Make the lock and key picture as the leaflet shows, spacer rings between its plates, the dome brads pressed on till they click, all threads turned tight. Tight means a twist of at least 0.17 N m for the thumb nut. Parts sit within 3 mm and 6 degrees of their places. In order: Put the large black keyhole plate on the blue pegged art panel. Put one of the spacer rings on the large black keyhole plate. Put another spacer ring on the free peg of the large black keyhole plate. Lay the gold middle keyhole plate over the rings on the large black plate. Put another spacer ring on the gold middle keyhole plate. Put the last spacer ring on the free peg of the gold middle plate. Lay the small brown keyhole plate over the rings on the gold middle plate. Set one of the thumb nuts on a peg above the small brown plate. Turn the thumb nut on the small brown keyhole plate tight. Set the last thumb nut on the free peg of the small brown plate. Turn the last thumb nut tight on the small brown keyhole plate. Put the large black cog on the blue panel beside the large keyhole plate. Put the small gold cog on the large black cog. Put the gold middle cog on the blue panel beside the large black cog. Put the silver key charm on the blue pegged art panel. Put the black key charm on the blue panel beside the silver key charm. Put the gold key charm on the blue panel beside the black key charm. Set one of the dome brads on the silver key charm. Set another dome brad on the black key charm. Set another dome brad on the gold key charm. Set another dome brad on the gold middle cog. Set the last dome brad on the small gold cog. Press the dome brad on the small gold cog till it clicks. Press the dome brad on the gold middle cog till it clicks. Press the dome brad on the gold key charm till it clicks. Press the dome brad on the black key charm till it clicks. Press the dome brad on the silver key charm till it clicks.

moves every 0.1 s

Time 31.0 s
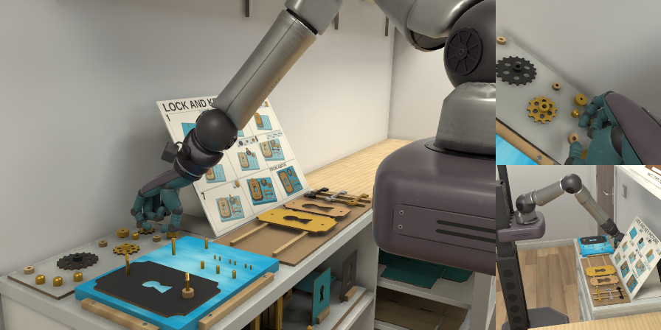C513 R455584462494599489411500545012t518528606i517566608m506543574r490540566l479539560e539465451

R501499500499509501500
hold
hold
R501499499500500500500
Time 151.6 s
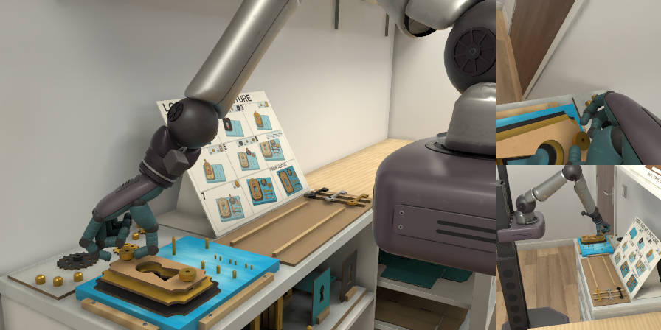C513 R451578415501600500401501484018t517523607i517570608m506544574r490540566l478539559e526453437

R503498504500417501500
R502499505500417501500
R502499504499417500500t498502499e481555515
R501499503499418500500e463549499
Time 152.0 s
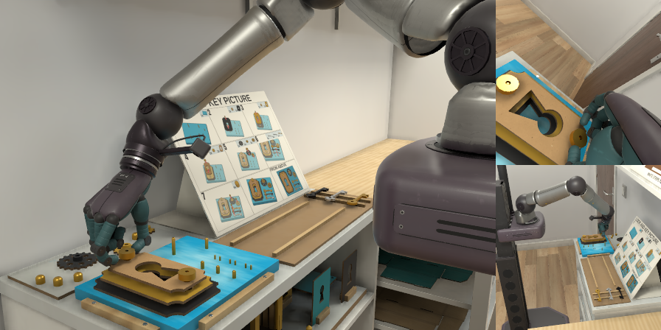C513 R451577415500600501461501408018t517524607i517570608m506544574r490540566l478539559e530470449

R502499501499417499500t498502499
R503499499499417499500t500500499
R503499499499417499500t501500500
R503499499500417498500t501503500i500497500
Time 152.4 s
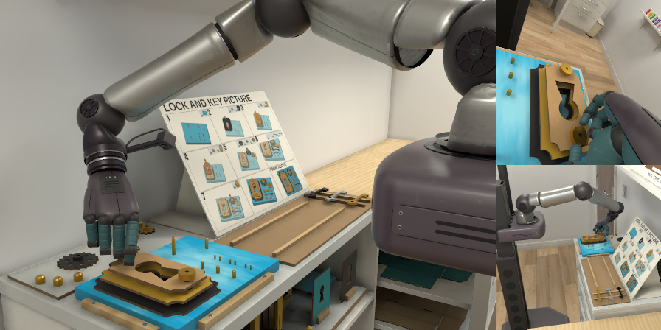C513 R452578415498600501537501407017t516524606i517570608m506544574r490540566l478539559e514481444

R503499499500419498500t501504501i500495500
R502499499500423498500i501495500
R502499499500442498500t500498500i501495500
R501498500500465499500i501495500
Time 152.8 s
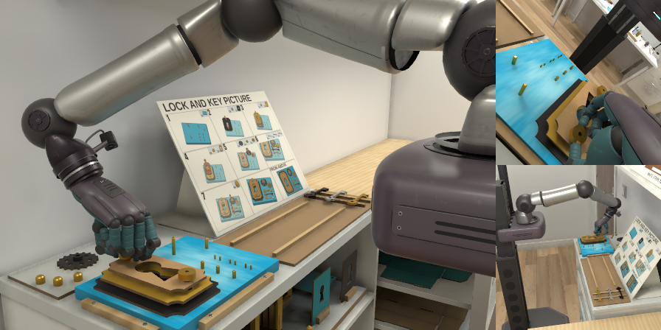C513 R452578415500600500595500469013t517526607i518564608m506544574r490540566l478539559e501483432

Ri500495500
R501499501t500500499i500499500l501500500
Rt500503499i500497498m500500499r500500499l501500499
Rt501506499i501495497m500500497r500500497l501500497
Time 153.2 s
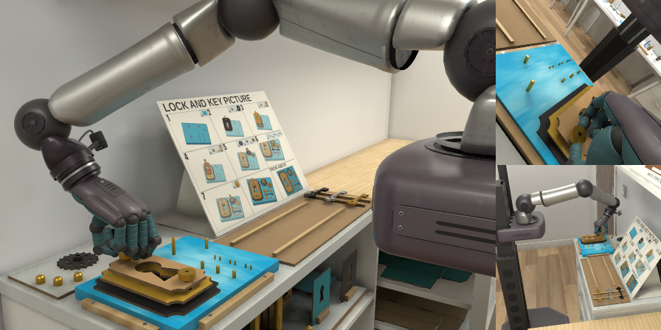C513 R452578415500600500597500477012t517527606i518563608m506544573r490540566l479539559e500483430

Rt501507498i502493496
R501499500500501500500m500500497r500500497l500500497
R501499501500518500500t500507498i501491496m500500497r500500497
R501499501500540500500t500506498m500500497r500500497l500501498
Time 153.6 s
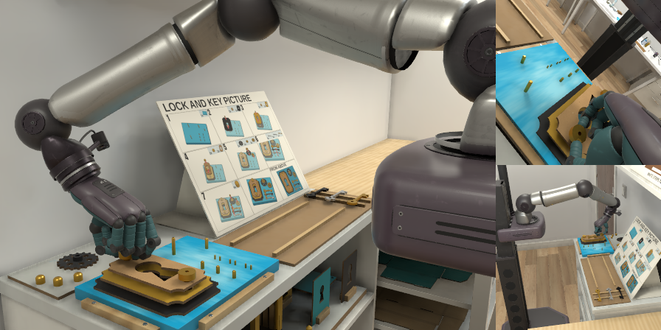C513 R452578415500600500595500469008t517530606i518562608m506544569r490540562l479539555e500483430

R500499501500561500500m500500497r500500497l501501498e527504530
R500499501500573500500m500500497r500500497l501501498
R500499501500580500500
R500499501499583500500m500500497r500501498l500500498
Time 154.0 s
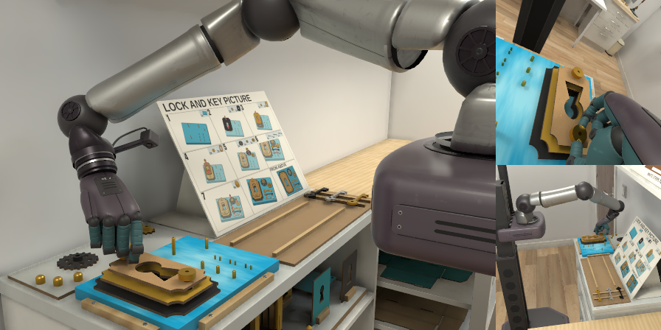C513 R451578415500600502548502412008t517530606i518562608m506544566r491540559l479541553e509483440

R500499501499584500500
R501499501498584500500
R501499501499584501500i501492497m500501498r499501499l500501499
R501499501499584501500
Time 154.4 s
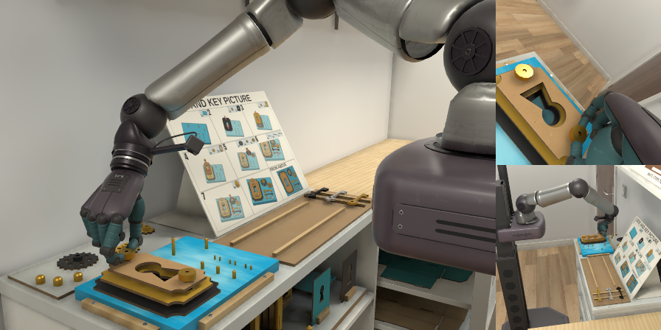C513 R451578416501600501461501408009t517530606i518562608m506544563r490541557l479541551e526474449

R502499502499584501500
R502499501499584501500i502491496r500501499l500501500
R502500500500584501500
R502499500501584501500e460450439
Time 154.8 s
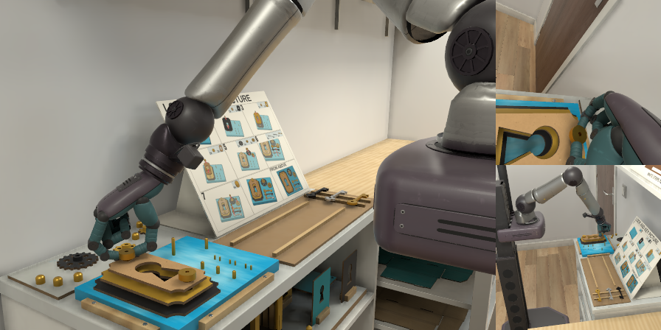C513 R452578416501600499404501473009t516529606i518561608m506545562r490542556l478542551e530458443

R502499500501582501500
R503499501502580500500
R502499501503577499500e446480424
R502499501503575499500t503506496i501493497r500501499
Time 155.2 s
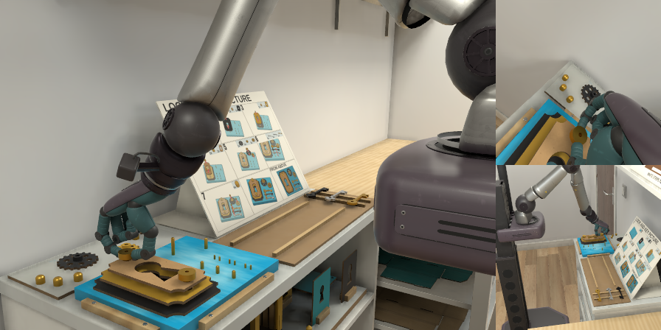C513 R452578417500600498416501554009t515529607i519561608m506545562r490543556l478542551e515447423

R502499500503575499500
R502499499502578499500
R502499499501581498500e468523476
R502500498500582498500
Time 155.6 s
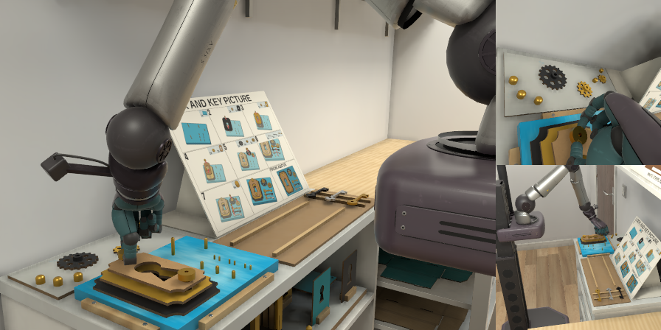C513 R453578417498600500473500596009t516529607i518561608m506545562r490543556l478542551e503449408

R501500498499583498500
R501500498499583498500
R501499498499584498500
R500499498499584498500
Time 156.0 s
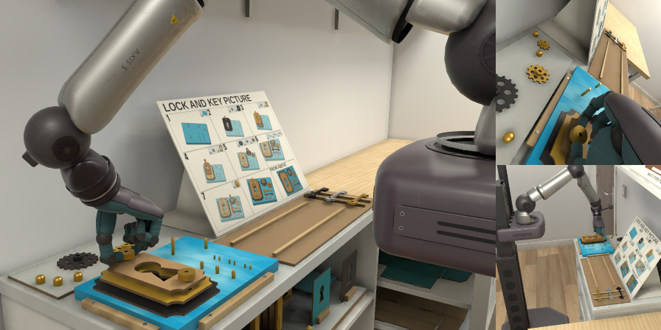C513 R453578416498600500558501581009t516530606i518562608m506545562r490543556l478542551e496460408

R500499499499583499500t502504498i501495498
R500500499499580499500t500501500i500499500e497538527
R500499500499569499500t500498500i500501500e505535536
R500499500498547499500t500495501i500503500
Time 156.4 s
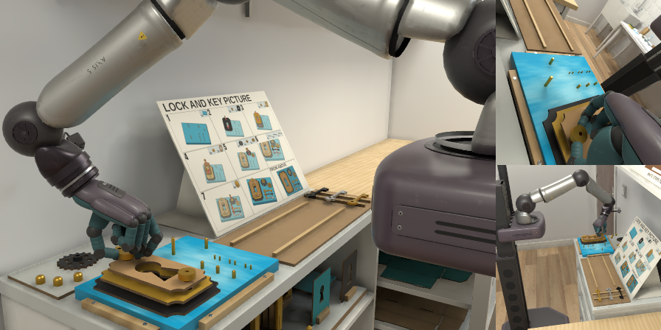C513 R452578415499600501600500502011t516529607i518564609m506545562r490543556l478542551e494472416

Rt500492501i499507499m500500502r500499501l500499501
Rt500492501i498507499m500499506r500499502l500500503
Rt501498499i499504499m500499508r500498506l500499504
R501499500500501500500m500499507r500499504l501498506
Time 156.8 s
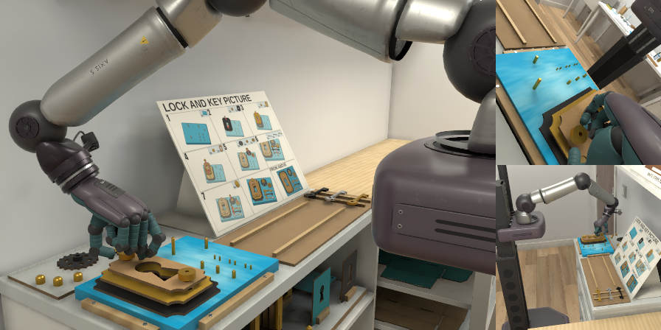C513 R452578415500600500599500488020t516522607i517571607m506544569r490541560l478541554e495475420

Ri500499500m500500506r500499507
Rt500501500r500499505l500500502
R502500500500492500500t500501500r500499503l500500502
R502500500500471501500r500500502
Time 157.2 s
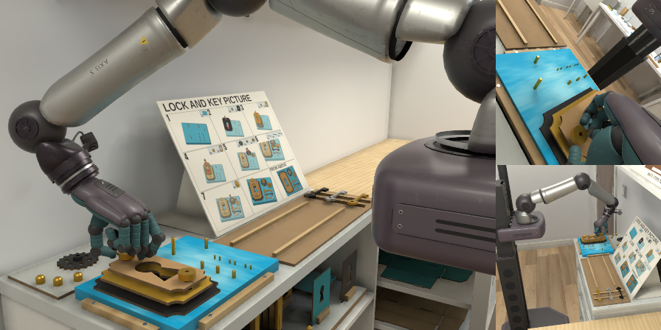C513 R452578415500600500600500491018t517523606i517570608m506544574r490540565l478540558e495475420

R503499500500449501500r500500501
R503499501500432500500l500499501
R502498502500423500500
R502498502501419500500
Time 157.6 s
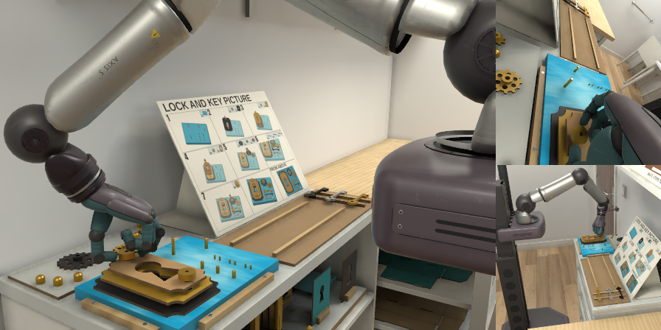C513 R453578416499600499582501557018t517524606i517570608m506544574r490540566l478539560e495469415

R501498502501418500500
R501498501501417500500l501500500
R501498501500417500500
R501499501500416500500
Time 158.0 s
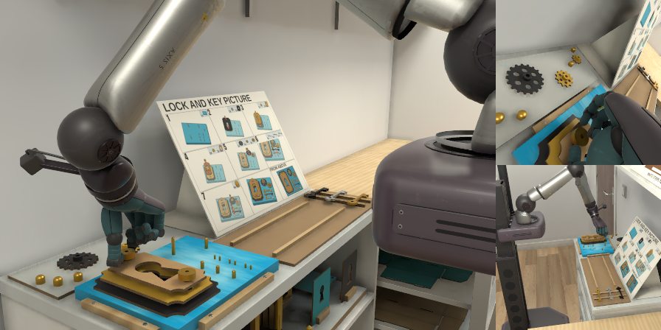C513 R452578417500600500507500600018t517524606i517570608m506544574r490540566l479539560e500457413

R502499500500417500500
R502499499500417500500
R502499498500417500500e538483530
R503500498500417500500
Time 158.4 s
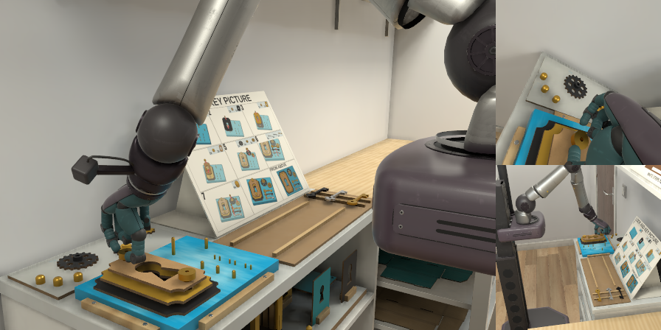C513 R451577417500600500426500568018t517523607i517570608m506544574r490540566l479539560e509449418

R504500499500416500500e551507559
R504500499500416500500e554521567
R504500500500417500500
R504499502500417500500
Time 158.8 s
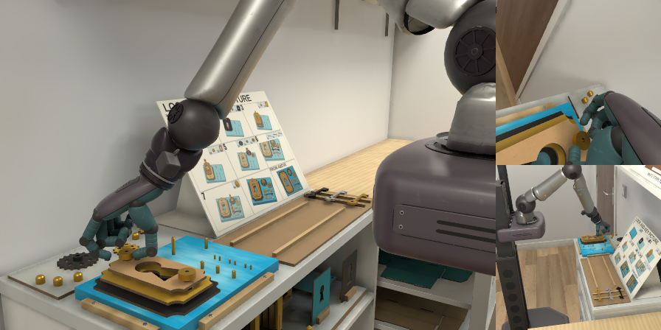C513 R451578415501600500401501484018t517523607i517570608m506544574r490540566l479539560e524452435

R504499504500417501500e531551551
R503499505499417501500
R502499504499417501500
R502499502499418500500
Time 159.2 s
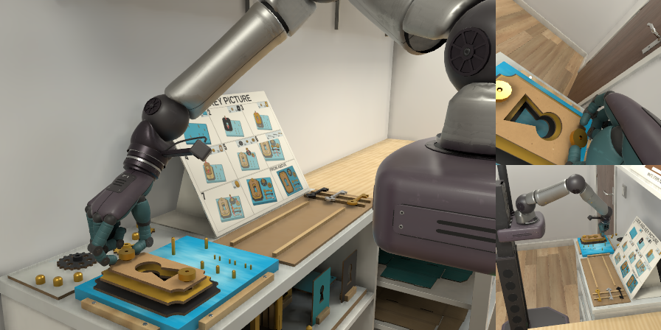C513 R451578415500600501451501413018t517524607i517570608m506544574r490540566l479539560e530467448

R502499501499418500500
R503500500499418499500
R503500500499417499500
R503500500500417498500
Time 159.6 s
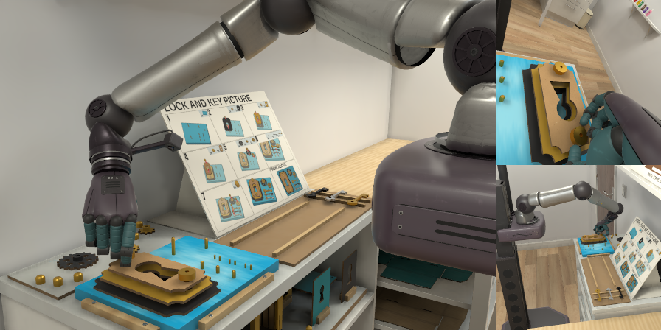C513 R452578415498600500537501407018t517524606i517570608m506544574r490540566l479539560e516480445

R503499500500418498500t501505500i501495500
R502498500501420498500
R502498500500431498500i500495500
R501498500500453499500t499498500i500495500
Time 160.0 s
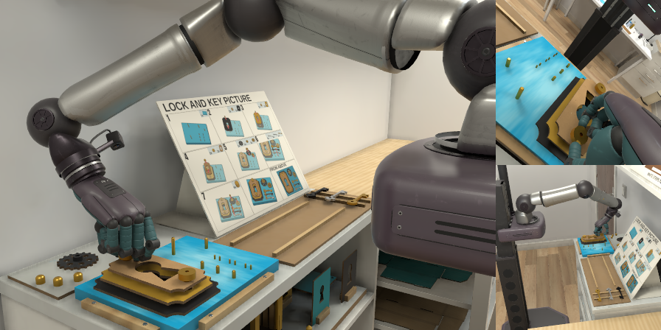C513 R452578415499600500593501464012t518527607i517565608m506544574r490540566l479539560e502483433

Ri500495500
Rt499499499i500499499
Rt500503499i500497498m500500499r500500499l500500499
Rt501506498i501495497m500500497r500500497l500500497
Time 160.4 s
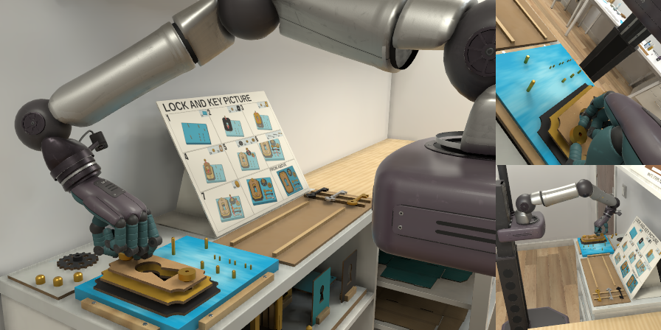C513 R452578415500600500597500477012t517527606i518564608m507544573r490540566l479539559e500483430

R501500500l501500497
R501500500501508500500i501494497m500500497r500500497
R501500500500529500500t500503499m500500497r500500497l501501497
R501499501500551500500t499500500i501497499m500500497
